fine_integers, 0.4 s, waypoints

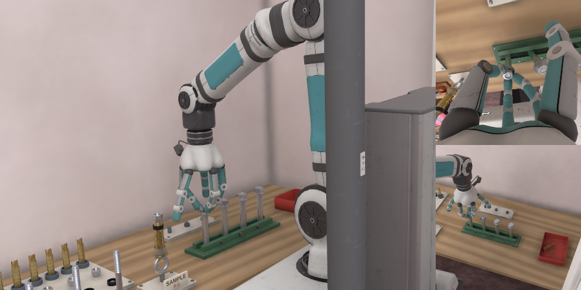R 439 -59 935, 0 0 -100, -93 -37 0, 16, tips 0 -15 145, 90 -29 144, 9 13 146, -10 13 146, -92 -30 144. Camera -417 850 1337, 65 -73 -20, -76 -65 -5
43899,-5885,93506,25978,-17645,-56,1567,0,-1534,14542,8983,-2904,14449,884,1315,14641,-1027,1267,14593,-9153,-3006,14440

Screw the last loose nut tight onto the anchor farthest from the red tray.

43953,-5917,93551,24283,-19996,24,1678,0,-1628,14545,8942,-2900,14467,986,1321,14644,-1045,1389,14612,-9163,-3010,14438
